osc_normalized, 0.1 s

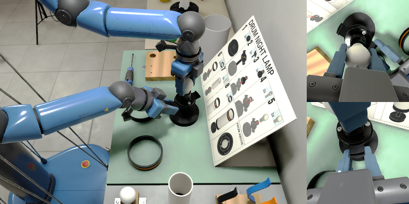R 549 67 882, 62 34 -71, 48 -88 0, 28. L 597 95 953, 0 0 -100, -66 -75 0, 44. Base. Camera 525 -444 1554, -4 62 -78, 100 1 -5

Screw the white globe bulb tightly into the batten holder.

[0.000, 0.000, 0.000, 0.000, 0.000, 0.000, 1.00, 0.000, 0.000, 0.000, 0.000, 0.000, -0.038, 0.14, 0.000, 0.000, 0.000]
